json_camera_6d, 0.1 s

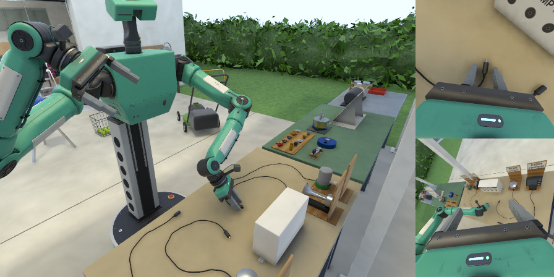R -205 -108 563, 81 50 29, -26 76 -59, 110. L 125 271 961, 59 77 25, -21 45 -87, 35. Base. Camera 696, -2 -89 -45
{"right": {"position": [-0.205, -0.108, 0.563], "rotation": [0.521, -0.404, -0.752, -0.261, 0.763, -0.592], "gripper": 0.110}, "left": {"position": [0.125, 0.271, 0.961], "rotation": [0.779, -0.458, -0.428, -0.215, 0.447, -0.868], "gripper": 0.035}, "base": [0.000, 0.000, 0.000]}

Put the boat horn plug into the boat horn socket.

{"right": {"position": [-0.205, -0.108, 0.564], "rotation": [0.522, -0.404, -0.751, -0.262, 0.762, -0.592], "gripper": 0.110}, "left": {"position": [0.127, 0.273, 0.961], "rotation": [0.779, -0.459, -0.428, -0.215, 0.446, -0.869], "gripper": 0.035}, "base": [0.000, 0.000, 0.000]}
